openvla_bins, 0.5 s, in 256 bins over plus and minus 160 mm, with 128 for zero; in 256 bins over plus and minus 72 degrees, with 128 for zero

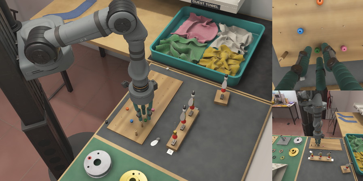R 37 113 1314, 9 65 75, -9 -74 66, 28. Base. Camera 1908, -9 -65 -75

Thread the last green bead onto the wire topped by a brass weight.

129 134 136 128 128 128 55 128 128 128
